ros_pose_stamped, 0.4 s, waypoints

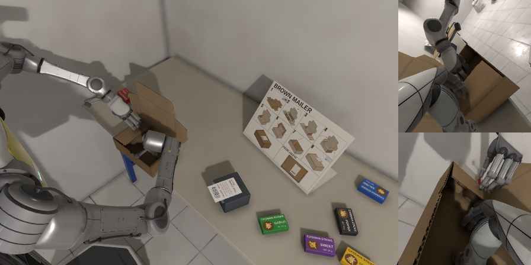R 548 136 870, 17 1 -98, 19 98 4, 59, tips 12 13 134, 25 89 135, 7 89 135, -11 90 132. L 529 290 951, 29 3 -96, -15 99 -1, 61, tips 12 -13 134, 24 -91 135, 7 -89 136, -11 -89 132. Base. Camera 193 -644 1890, 43 53 -73, 77 -64 -1
right_pose: {position: {x: 0.5479, y: 0.1362, z: 0.8699}, orientation: {x: 0.096, y: 0.992, z: 0.013, w: 0.086}}
right_gripper: {position: 0.0592}
right_thumb: {thumb_x: 0.0124, thumb_y: 0.0132, thumb_z: 0.1342}
right_index: {index_x: 0.0249, index_y: 0.0886, index_z: 0.1355}
right_middle: {middle_x: 0.0066, middle_y: 0.0887, middle_z: 0.1350}
right_ring: {ring_x: -0.0109, ring_y: 0.0899, ring_z: 0.1317}
left_pose: {position: {x: 0.5287, y: 0.2897, z: 0.9515}, orientation: {x: -0.077, y: 0.986, z: 0.006, w: 0.149}}
left_gripper: {position: 0.0609}
left_thumb: {thumb_x: 0.0125, thumb_y: -0.0132, thumb_z: 0.1339}
left_index: {index_x: 0.0244, index_y: -0.0912, index_z: 0.1354}
left_middle: {middle_x: 0.0066, middle_y: -0.0893, middle_z: 0.1356}
left_ring: {ring_x: -0.0111, ring_y: -0.0888, ring_z: 0.1316}
base: {forward: 0.0000, left: 0.0000, turn_left: 0.000}

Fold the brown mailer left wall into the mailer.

right_pose: {position: {x: 0.5477, y: 0.1354, z: 0.8602}, orientation: {x: 0.095, y: 0.992, z: 0.024, w: 0.085}}
right_gripper: {position: 0.0443}
right_thumb: {thumb_x: 0.0134, thumb_y: 0.0177, thumb_z: 0.1338}
right_index: {index_x: 0.0250, index_y: 0.0891, index_z: 0.1355}
right_middle: {middle_x: 0.0062, middle_y: 0.0895, middle_z: 0.1350}
right_ring: {ring_x: -0.0109, ring_y: 0.0900, ring_z: 0.1318}
left_pose: {position: {x: 0.5313, y: 0.2910, z: 0.9322}, orientation: {x: -0.075, y: 0.981, z: 0.010, w: 0.180}}
left_gripper: {position: 0.0599}
left_thumb: {thumb_x: 0.0125, thumb_y: -0.0134, thumb_z: 0.1339}
left_index: {index_x: 0.0247, index_y: -0.0888, index_z: 0.1359}
left_middle: {middle_x: 0.0066, middle_y: -0.0892, middle_z: 0.1356}
left_ring: {ring_x: -0.0111, ring_y: -0.0889, ring_z: 0.1316}
